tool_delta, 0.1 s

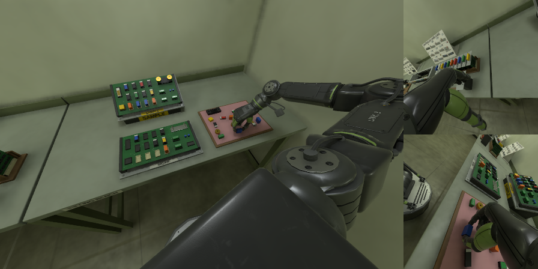R 188 501 445, 0 100 0, -98 0 -18, 13, tips 16 27 125, 15 68 125, 6 43 74, -10 40 66, -21 39 59. L -553 262 33, 1 100 0, 74 -1 -67, 96, tips 15 12 123, 21 -106 124, 4 -106 125, -13 -107 122, -28 -104 102. Base. Head -36 51. Camera 525, 0 77 63, 100 0 0

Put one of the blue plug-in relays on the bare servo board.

R500500500500500500487t500504499i500497500m500501500r500500500l500500500 L500500500 B500500500
